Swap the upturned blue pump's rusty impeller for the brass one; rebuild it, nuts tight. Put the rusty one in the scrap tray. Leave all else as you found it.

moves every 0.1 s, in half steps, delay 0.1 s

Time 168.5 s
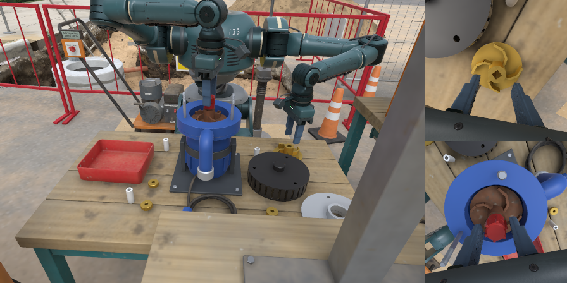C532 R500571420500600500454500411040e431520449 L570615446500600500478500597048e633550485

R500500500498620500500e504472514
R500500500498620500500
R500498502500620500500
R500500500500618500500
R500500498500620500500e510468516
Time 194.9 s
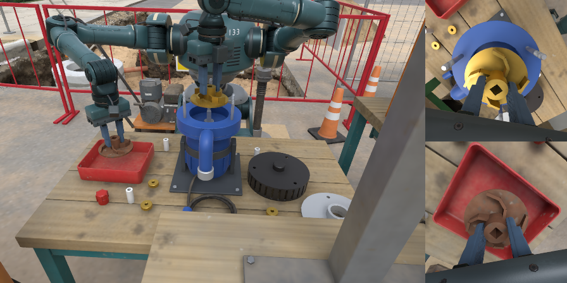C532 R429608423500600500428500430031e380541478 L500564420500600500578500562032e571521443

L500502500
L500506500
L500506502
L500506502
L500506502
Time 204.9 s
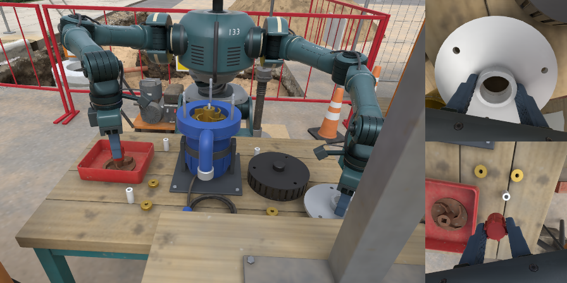C532 R445592391500600500539500408030e404537454 L585620374500600500553500585056e600554447

R569394536500418500500e526450501
R569394536502418500500e532456497
R567396534502420500500e536458497
R563402532502426498500e540458497
R553420528500438498500
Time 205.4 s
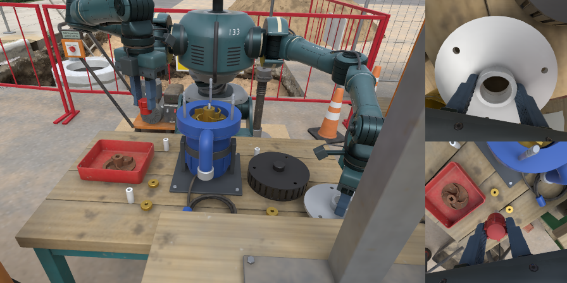C532 R463563401500600500592500460030e411524454 L585619374500600500553500585056e600554447

R539444521500454500500
R537462521500460500500
R549472525500458500500
R575480538500446500500
R597488551500432500500
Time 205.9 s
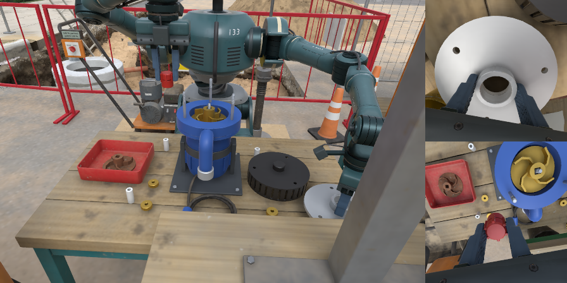C532 R479550409500600500599500511030e422517452 L585619374500600500553500585056e600554447

R606496555500422500500
R595508551500422500500e554500486
R565544536502422498500e531518483
R532574517502430498500
R508572504500448500500
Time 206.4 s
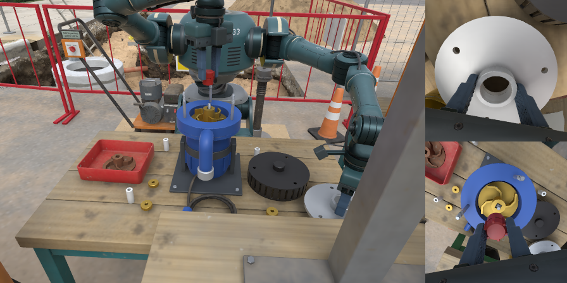C532 R499556420500600500572500569030e432518449 L585619374500600500553500585056e600554447

R500548502500468500500
R498522502500484500500
R498506500
hold
hold
hold
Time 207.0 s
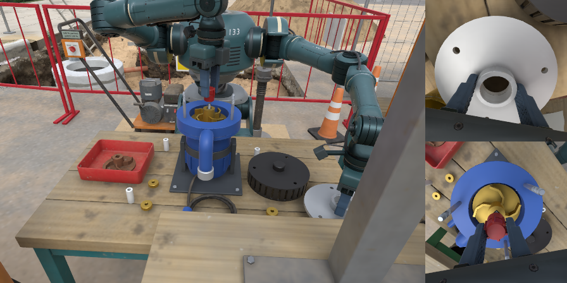C532 R499565420500600500556500583030e431525446 L585620374500600500553500585056e600554447

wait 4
R500500502
R500504504
R498508504
R498510502
R500512500
R500512500
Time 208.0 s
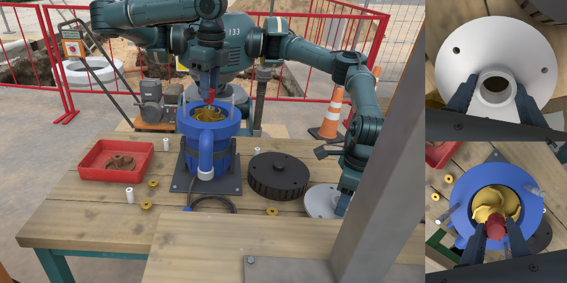C532 R499567420500600500556500583030e430526446 L585619374500600500553500585056e600554447

R500510502
R498510502
R498508500
hold
R500500502
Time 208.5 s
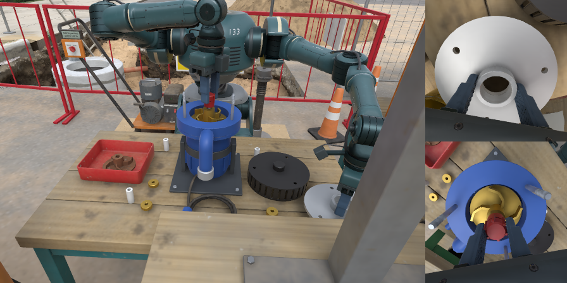C532 R499570420500600500556500583030e430527446 L585620374500600500553500585056e600554447

hold
hold
R498500502500550500500
R498500502500598500500
R498500502500618502500e500476510
R498500502500620500500
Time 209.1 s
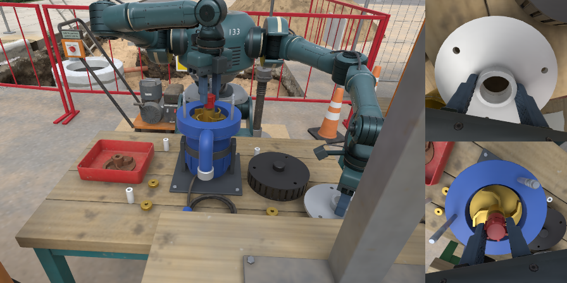C532 R499570420500600500587499549030e430525447 L585620374500600500553500585056e600554447

R498500502498620500500
R500500502500620502500e504474510
R500500502500620502500
R500500502500620502500
R500500502500620500500e506474512
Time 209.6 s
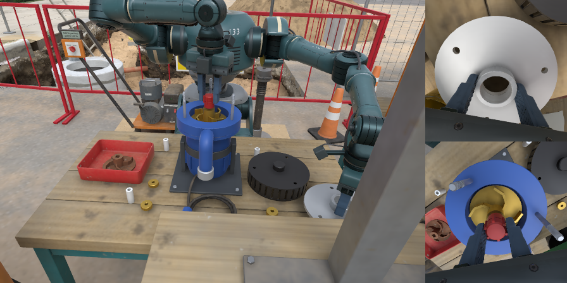C532 R499570420501600500588500452030e430520449 L585619374500600500553500585056e600554447

R500500502500620502500
R500500502500620502500
R500500502500620500500e510470514
R500500500500618500500
R500500500500620500500
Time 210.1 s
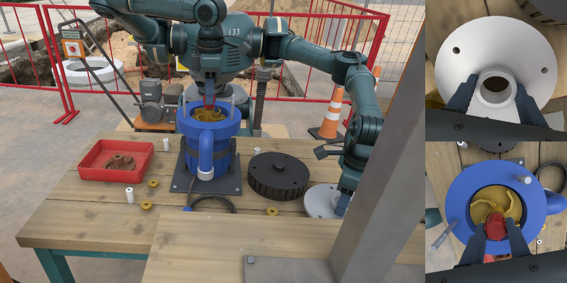C532 R499570420501600500497500400030e431513452 L585619374500600500553500585056e600554447

R500500500500620500500
R500500500500620500500e517468521
R500500500500620500500
R500498500500620500500
R500498498498620500500
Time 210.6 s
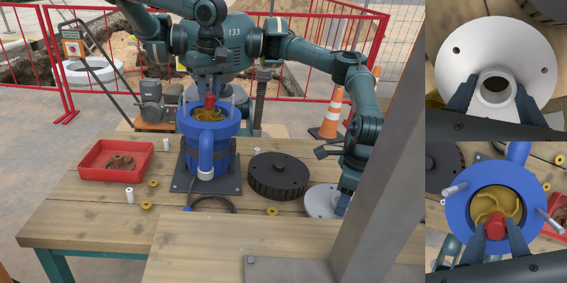C532 R500570421501600500405501469030e436503458 L585620374500600500553500585056e600554447

R498498498498620500500e525466525
R498498498500618500500
R498498498498620500500
R498498498498622500500
R498498498498618500500
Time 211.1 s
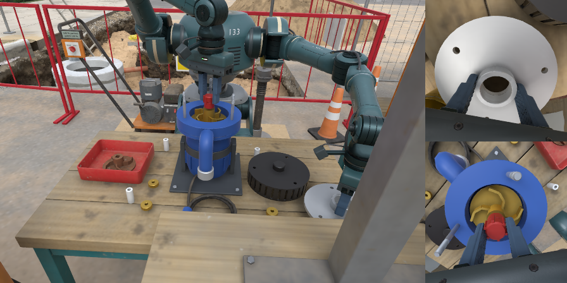C532 R500571421501600500431500572030e443495465 L585619374500600500553500585056e600554447

R496498500498618500500e521482521
R496498500498612500500
R496498500498570500500
hold
R496496500498504502500
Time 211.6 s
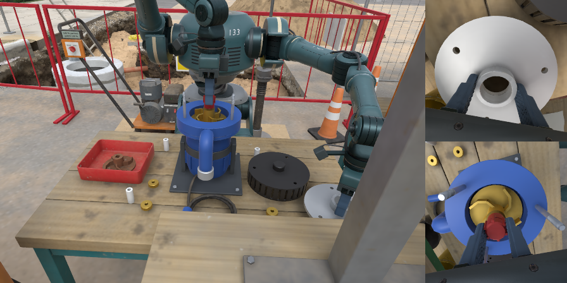C532 R500571420501600500510500599030e448492469 L585620374500600500553500585056e600554447

hold
hold
R498498502500448502510e473518479
R498496500500398502500
R498496500500380500500
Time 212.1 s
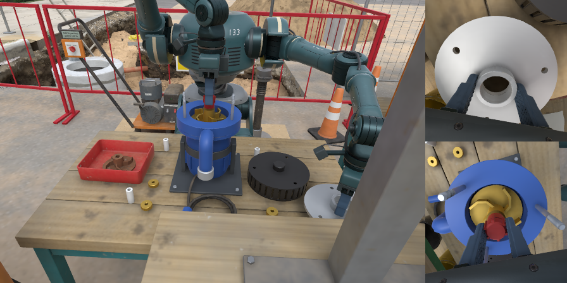C532 R500571420500600500497500600030e446493467 L585620374500600500553500585056e600554447

R500500502500378500500
R500502502500378500500
R500500500500382500500
R500500500500380500500
R500500500500380500500
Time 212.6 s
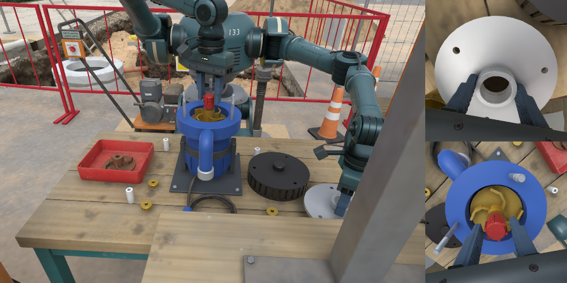C532 R500570420500600500405500530040e436504457 L585619374500600500553500585056e600554447

R500500502500380500500
R500500502500380500500e488526484
R500500502500380500500
R500500500500380500500
R500502500500380500500
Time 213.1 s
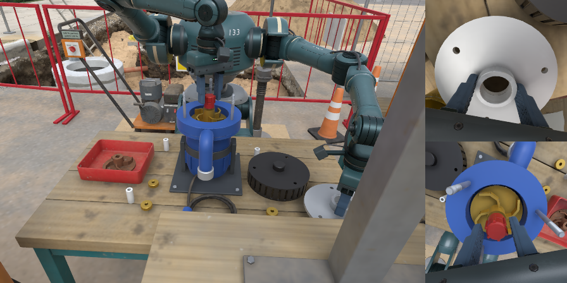C532 R500570420500600500424500435040e432510453 L585620374500600500553500585056e600554447

R500500500500378500500e494524486
R500500502500380500500
R500500502500378500500e496520490
R498500500500380502500e498514494
R500498500500380500500
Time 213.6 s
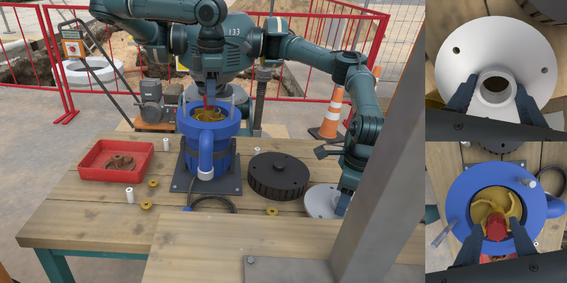C532 R500570420500600500536500407040e430518449 L585620374500600500553500585056e600554447

R500500502502380500500
R498502502502380500500e498522490
R500500500500378500500
R500498500500378500500
R500500500500380500500
